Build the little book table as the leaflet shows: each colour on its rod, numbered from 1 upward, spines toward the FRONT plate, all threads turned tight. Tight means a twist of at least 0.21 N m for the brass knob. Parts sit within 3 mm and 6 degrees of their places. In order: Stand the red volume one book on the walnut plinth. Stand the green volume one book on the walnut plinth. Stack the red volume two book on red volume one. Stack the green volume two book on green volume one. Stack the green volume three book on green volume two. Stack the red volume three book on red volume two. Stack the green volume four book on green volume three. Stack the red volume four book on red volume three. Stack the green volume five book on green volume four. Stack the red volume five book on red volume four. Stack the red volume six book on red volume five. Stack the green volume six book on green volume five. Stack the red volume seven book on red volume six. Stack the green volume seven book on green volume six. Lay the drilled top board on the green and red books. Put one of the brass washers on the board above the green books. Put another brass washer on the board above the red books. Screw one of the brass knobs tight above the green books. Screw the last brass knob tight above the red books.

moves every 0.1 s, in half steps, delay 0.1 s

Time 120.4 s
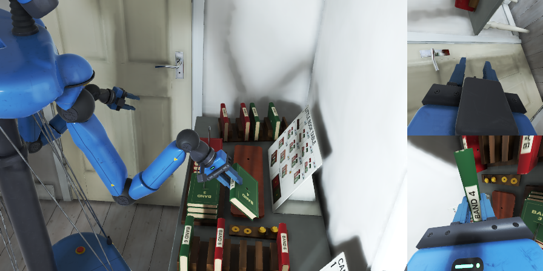C535 R527735525577563493437578505026e430755528 L424753679570550551459586471043e327756603

R442494572496498462500
R442498572496500462500
R441502570499500462500
R440506568499498462500
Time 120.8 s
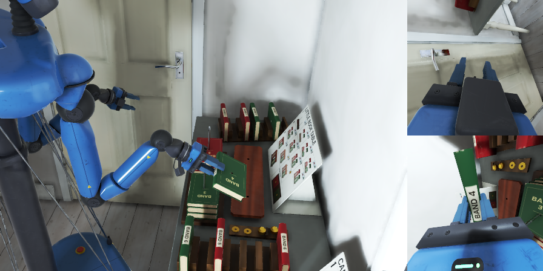C535 R516735538591541492459591504026e400758527 L424753679570550551459586471043e327756603

R440510568497498463500
R443512569496498464500
R444516566496498466500
R445520563498498465500
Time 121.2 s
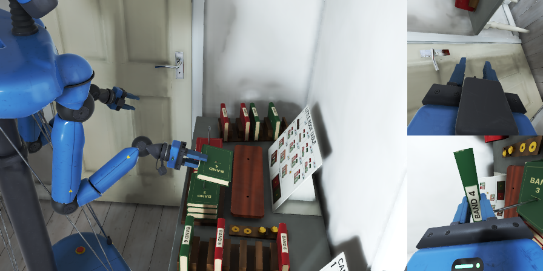C535 R503738554598515491485599501026e385754512 L424753679570550551459586471043e327756603

R458514550499498471500
R473508531498498483500
R487504515500500491500
R497500504500500496500
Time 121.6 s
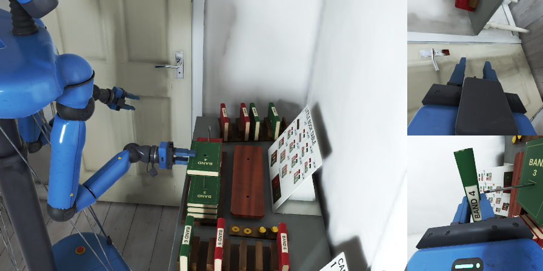C535 R496741562600501493499600500025e386753506 L424753679570550551459586471043e327756603

hold
R501496497
hold
R501500497
R503502496501502497500
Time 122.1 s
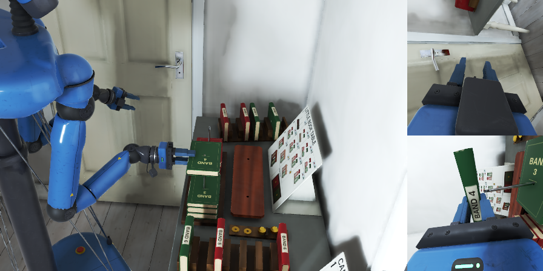C535 R496741562600500493500600500025e386753506 L424753679570550551459586471043e327756603

R501506497
R500508500
R500510500499500498500
R500510500
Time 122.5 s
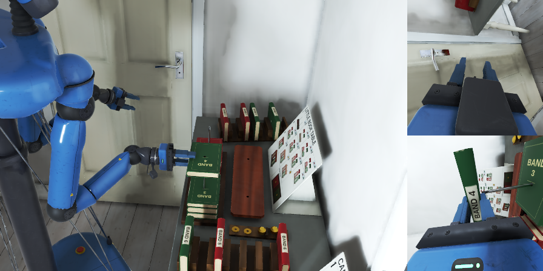C535 R496743561600500492500600500025e386753506 L424753679570550551459586471043e327756603

R499512498
R499516498
R499512498
hold
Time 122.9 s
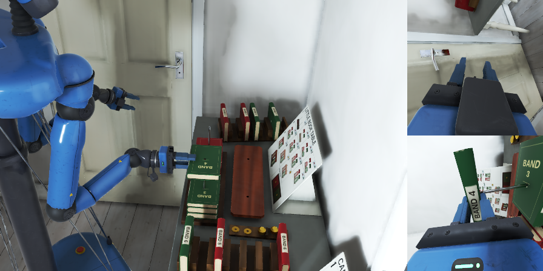C535 R496746561600499493501600500025e385753506 L424753679570550551459586471043e327756603

hold
R499514498
R499534498
R499556498
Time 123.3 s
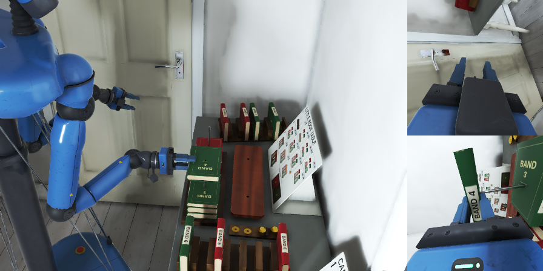C535 R497749561600499493501600500025e385753505 L424753679570550551459586471043e327756603

R499570498
R499572498
R499564498
R499544498
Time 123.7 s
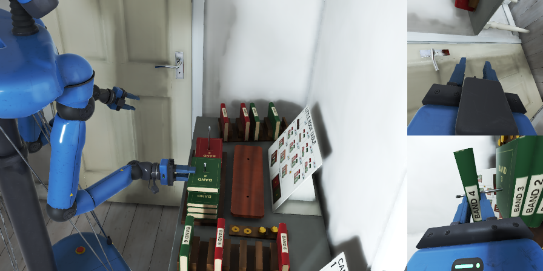C535 R497764561600499493501600500025e386753506 L424753679570550551459586471043e327756603

R499526498500502500510
R499510498500502500506
hold
R499498498500500500500
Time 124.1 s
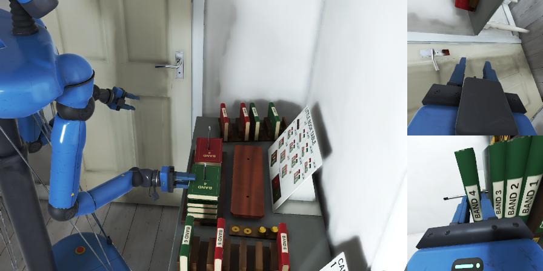C535 R497769561600500492500600500036e387753507 L424753679570550551459586471043e327756603

hold
R498496501
R494498501
R483500502
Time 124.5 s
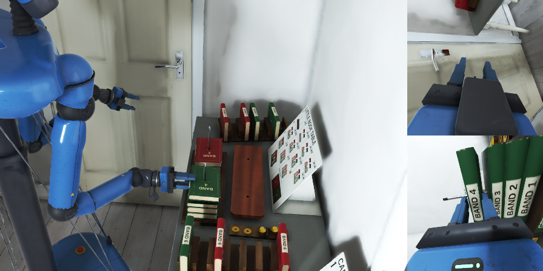C535 R496770561600500492500600500032e387753506 L424753679570550551459586471043e327756603

R472502503
R466502504
R468502503
R473498500
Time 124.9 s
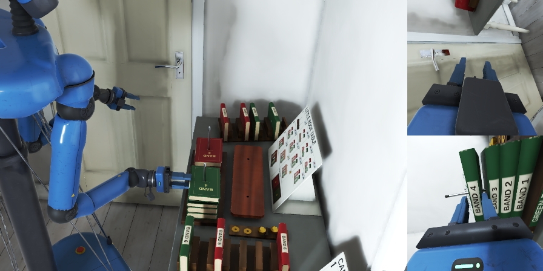C535 R490770562600500492500600500031e387752502 L424753679570550551459586471043e327756603

R480490501501498502511
R485474501498494505500
R489458501496492511500
R509440500497486517500
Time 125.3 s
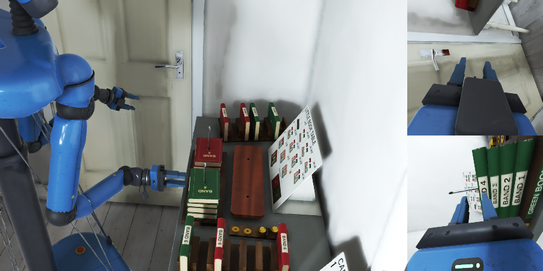C535 R486765562600504496496600499042e386750497 L424753679570550551459586471043e327756603

R528426497498484519500
R538414495497484517500
R544412494496484515500
R551414490497486513500 L500500500
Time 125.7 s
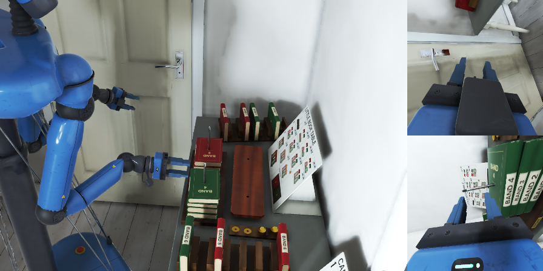C535 R493749561598517506484599496042e378750504 L424753679570550551459587471043e327756603

R555420490497488513500
R562428489498488514500
R571438489498486514500
R577454488496484515500
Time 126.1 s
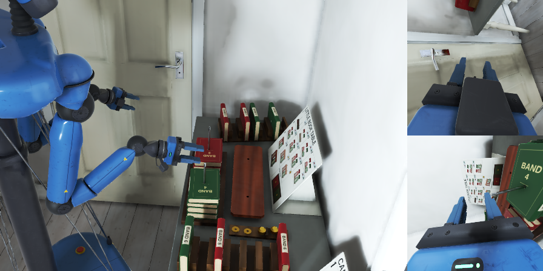C535 R506732558595527515474596493042e390757522 L424753679570550551459587471043e326756603

R578472486496484513500
R561490488498490510500
R540502491499494507500
R519502497
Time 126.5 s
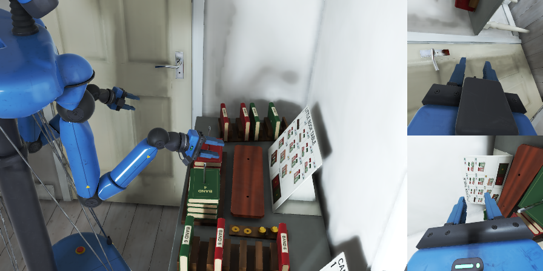C535 R522727555590536524466593488042e409758529 L424753679570550551459586471043e326756603

hold
hold
R500500500
hold
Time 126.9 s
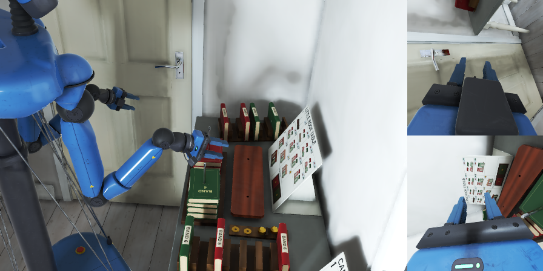C535 R522727555590536524466593487042e410758529 L424753679570550551459586471043e326756603

B501503494
B504509482
B508516468
B511522456
